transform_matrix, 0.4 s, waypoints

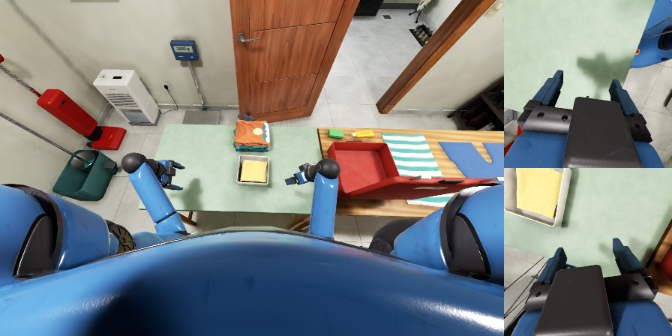R 404 -208 976, 27 20 -94, 40 -91 -8, 89. L 408 333 971, 17 -31 -94, -99 -3 -17, 89. Base. Head 0 63. Camera 93 0 1692, 45 0 -89, 0 -100 0
right matrix: 0.876 0.401 0.266 0.404 0.357 -0.912 0.201 -0.208 0.323 -0.081 -0.943 0.976; gripper: 0.089
left matrix: -0.027 -0.986 0.167 0.408 -0.951 -0.026 -0.309 0.333 0.309 -0.167 -0.936 0.971; gripper: 0.089
base: 0.000 0.000 0.000
head: -0.001 1.101

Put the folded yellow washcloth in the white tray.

right matrix: 0.861 0.430 0.273 0.396 0.383 -0.900 0.208 -0.222 0.335 -0.074 -0.939 0.976; gripper: 0.094
left matrix: -0.025 -0.985 0.170 0.408 -0.952 -0.028 -0.305 0.334 0.305 -0.169 -0.937 0.971; gripper: 0.094
head: 0.000 1.101
